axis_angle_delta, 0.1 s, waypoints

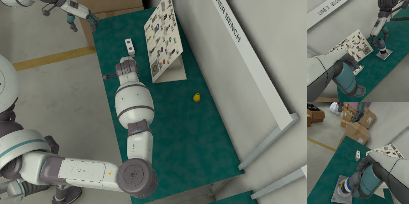R 691 -87 161, 2 -1 -100, 60 80 0, 62, tips 21 17 153, 30 99 155, 6 99 155. L 656 219 275, -1 0 -100, -80 60 0, 69, tips 22 -13 154, 30 -103 155, 6 -103 155. Base. Camera 330 -762 1340, 28 36 -89, 78 -63 -2

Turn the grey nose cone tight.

right position: 0.0 -0.2 -0.1; rotation: 0.02 0.02 1.00 23.9; gripper: 6.2; thumb: 0.0 0.0 0.0; index: 0.0 0.0 0.0; middle: 0.0 0.0 0.0
left position: 0.0 0.0 0.0; gripper: 7.0; thumb: 0.0 0.0 0.0; index: 0.0 0.0 0.0; middle: 0.0 0.0 0.0
base: 0.0 0.0 0.0
